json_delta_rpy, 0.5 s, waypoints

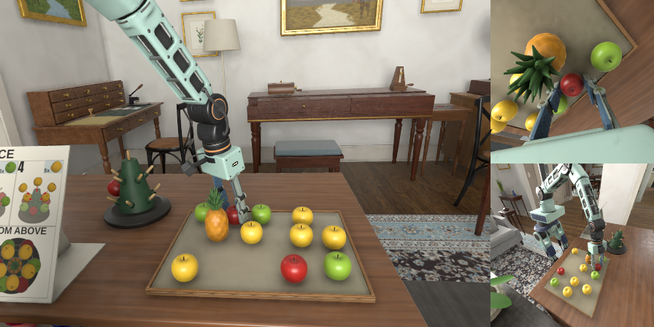R 615 -219 45, 18 -12 -98, 58 81 1, 51. Base. Camera -77 -361 417, 93 14 -33, 14 -99 -5

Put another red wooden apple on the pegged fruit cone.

{"arm": {"position": {"x": -0.3, "y": 2.2, "z": 23.0}, "rotation": {"roll": -0.5, "pitch": 0.2, "yaw": 1.0}, "grip": 0.30}}
